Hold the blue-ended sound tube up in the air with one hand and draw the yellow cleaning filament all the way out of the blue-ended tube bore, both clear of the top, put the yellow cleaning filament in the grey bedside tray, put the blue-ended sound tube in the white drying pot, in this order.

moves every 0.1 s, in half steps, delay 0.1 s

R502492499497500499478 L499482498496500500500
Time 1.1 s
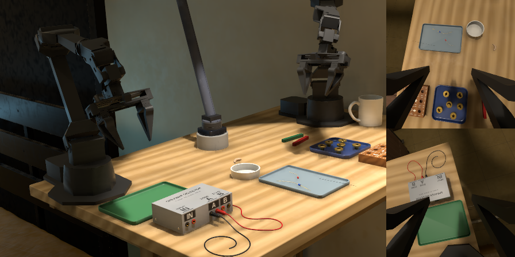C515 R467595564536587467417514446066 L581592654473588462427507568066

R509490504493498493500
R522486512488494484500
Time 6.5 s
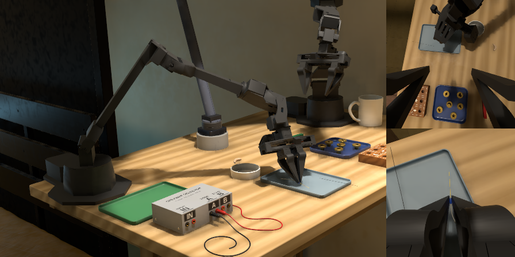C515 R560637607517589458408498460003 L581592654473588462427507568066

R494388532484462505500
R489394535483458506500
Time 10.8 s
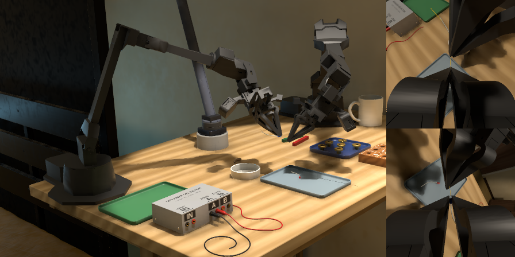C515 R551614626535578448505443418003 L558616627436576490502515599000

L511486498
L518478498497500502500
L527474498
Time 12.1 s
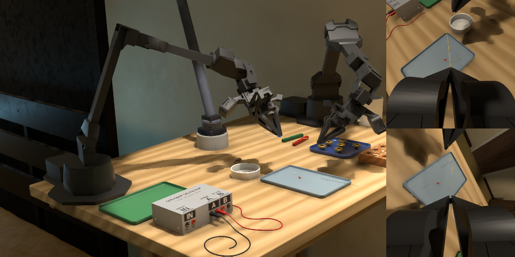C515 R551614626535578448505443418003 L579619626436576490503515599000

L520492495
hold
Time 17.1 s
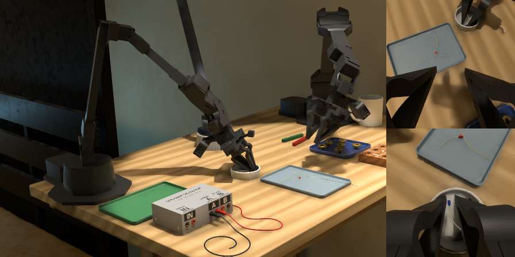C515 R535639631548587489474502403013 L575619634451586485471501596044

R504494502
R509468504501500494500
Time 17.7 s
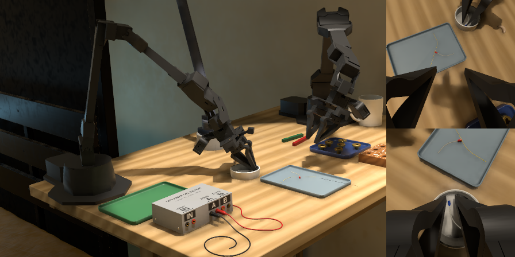C515 R535635632548587489474502403013 L575619634451586485471501596044

R438370517503498493531
R429396518
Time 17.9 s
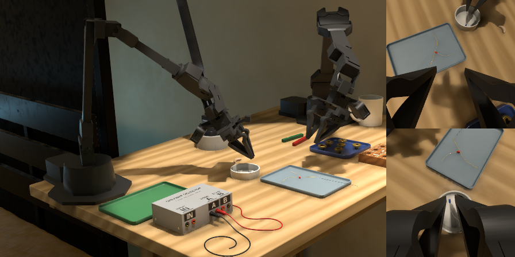C515 R533626632549586490475503403014 L575619634451586485471501596044

R437424515502502496500
R460450511
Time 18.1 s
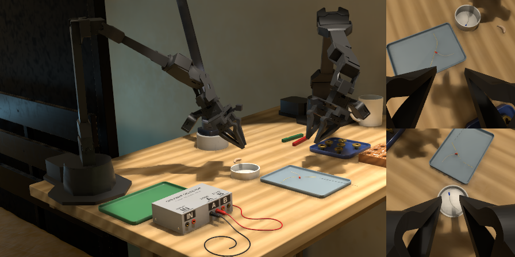C515 R526619634549587490475503403036 L575619634451586485471501596044

R478464506
hold
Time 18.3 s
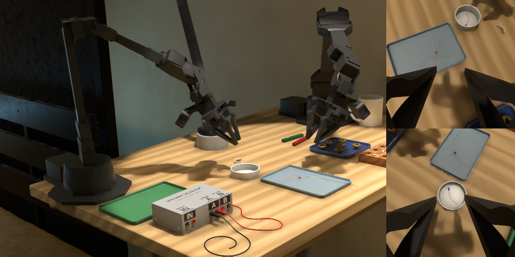C515 R524618634548587490474503403044 L575619634451586485471501596044

R497476502
hold
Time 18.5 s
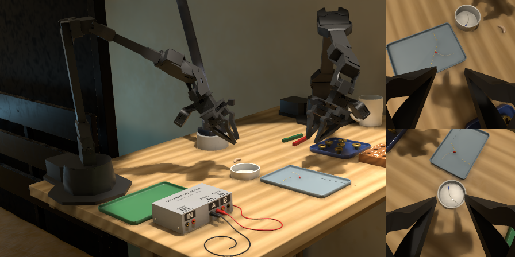C515 R523617634548587489474503403044 L575619634451586485471501596044

hold
hold
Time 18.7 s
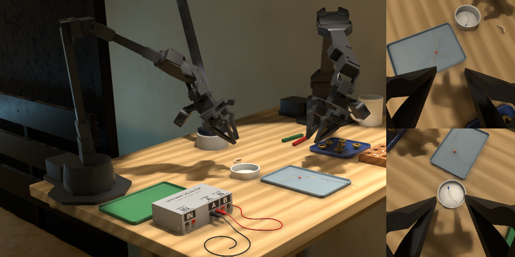C515 R523617634548587489474502403044 L575619634451586485471501596044

hold
hold
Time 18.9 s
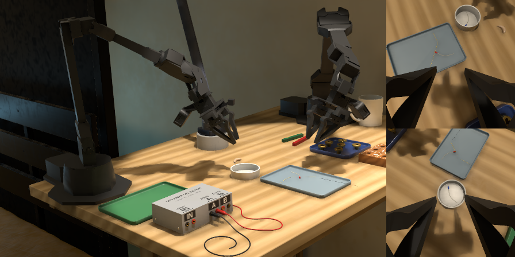C515 R523617634548587489474502403044 L575619634451586485471501596044

hold
hold
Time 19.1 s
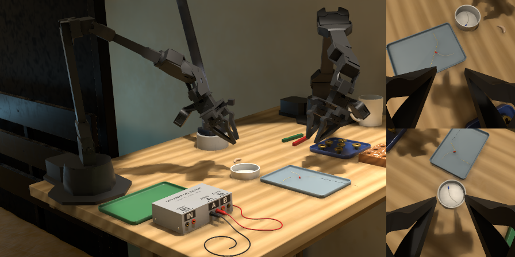C515 R523617634548587489474502403044 L575619634451586485471501596044

done
